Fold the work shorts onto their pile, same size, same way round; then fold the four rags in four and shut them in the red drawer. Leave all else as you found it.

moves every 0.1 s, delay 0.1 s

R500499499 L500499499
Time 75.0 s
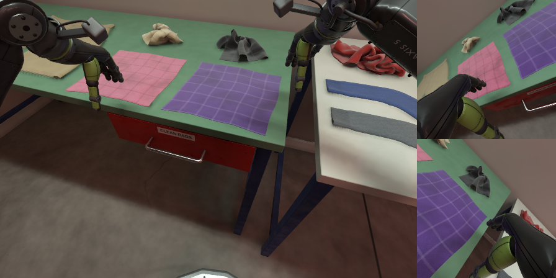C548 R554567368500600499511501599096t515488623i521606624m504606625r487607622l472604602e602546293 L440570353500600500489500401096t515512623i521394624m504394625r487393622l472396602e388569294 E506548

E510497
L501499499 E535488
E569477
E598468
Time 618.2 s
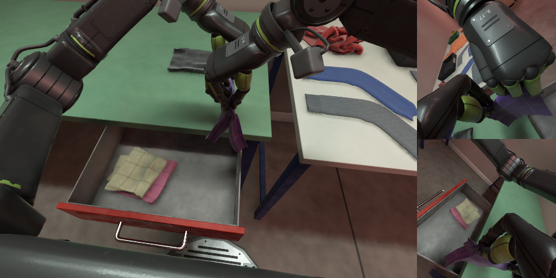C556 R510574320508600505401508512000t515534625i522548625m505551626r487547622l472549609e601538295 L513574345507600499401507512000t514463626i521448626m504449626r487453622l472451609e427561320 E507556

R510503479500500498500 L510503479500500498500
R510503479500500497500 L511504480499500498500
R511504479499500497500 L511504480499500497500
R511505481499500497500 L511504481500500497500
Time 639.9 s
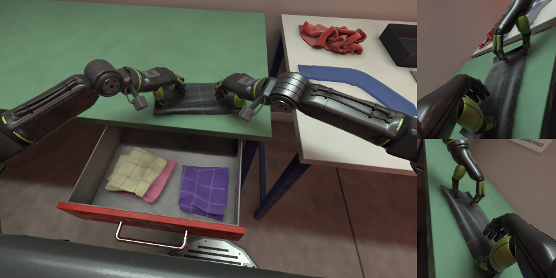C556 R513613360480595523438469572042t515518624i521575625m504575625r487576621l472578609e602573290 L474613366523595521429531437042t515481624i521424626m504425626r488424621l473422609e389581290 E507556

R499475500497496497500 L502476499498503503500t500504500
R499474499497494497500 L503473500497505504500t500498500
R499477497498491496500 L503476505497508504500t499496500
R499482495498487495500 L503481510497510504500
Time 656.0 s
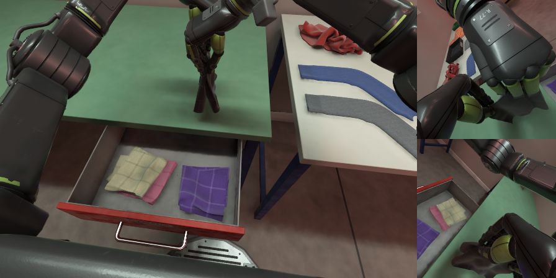C556 R498573349500600505400500503000t515536625i522550626m503549626r487547622l472549610e580543306 L499573374500600500400500503001t516464626i522450626m504448626r488453622l472451609e434552322 E507556

hold
hold
hold
hold
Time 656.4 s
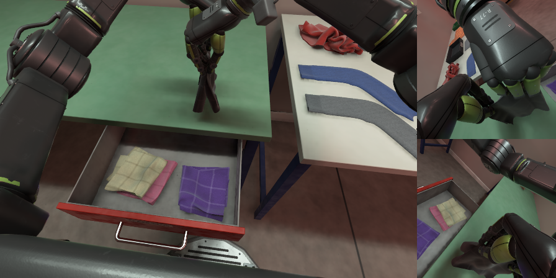C556 R498573349500600505400500503000t515536625i522550626m503549626r487547622l472549610e580543306 L499573374500600500400500503001t516464626i522450626m504448626r488453622l472451609e434552322 E507556

hold
hold
hold
hold
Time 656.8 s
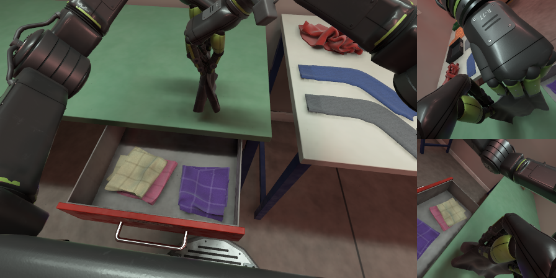C556 R498573349500600505400500503000t515536625i522550626m503549626r487547622l472549610e580543306 L499574374500600500400500503001t516464626i522450626m504448626r488453622l472451609e434552322 E507556

hold
hold
hold
hold
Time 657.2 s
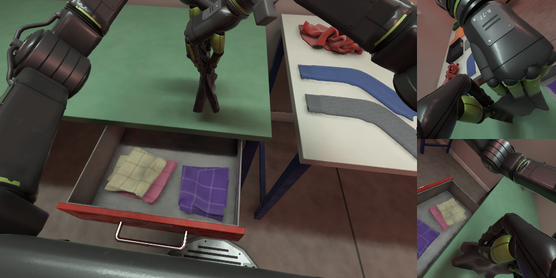C556 R498573349500600505400500503000t515536625i522550626m503549626r487547622l472549610e580543306 L499574374500600500400500503001t516464626i522450626m504448626r488453622l472451609e434552322 E507556

hold
hold
hold
hold
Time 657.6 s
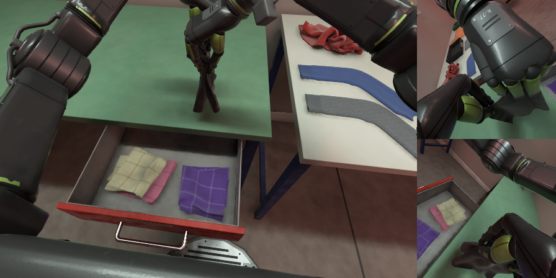C556 R498573349500600505400500503000t515536625i522550626m503549626r487547622l472549610e580543306 L499574374500600500400500503001t516464626i522450626m504448626r488453622l472451609e434552322 E507556

hold
hold
R502499494500501500500e503496499 L502499494
R503499489 L503499489500501500500
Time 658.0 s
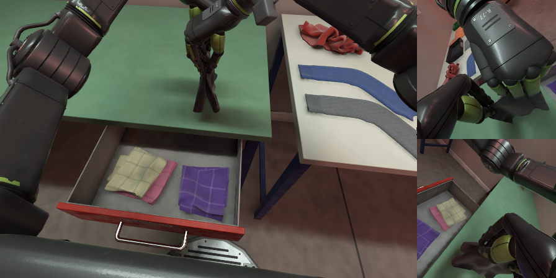C556 R498573349500600505400500503000t515536625i522550626m503549626r487547622l472549610e580543306 L499573374500600500400500503001t516464626i522450626m504448626r488453622l472451609e434552322 E507556

R504499484500502499500 L506499484500502499500e494504499
R505498481 L508498480500502499500e491503498
R506498479500502499500 L508499479500502499500
R507499479500502499500 L508499479500502499500
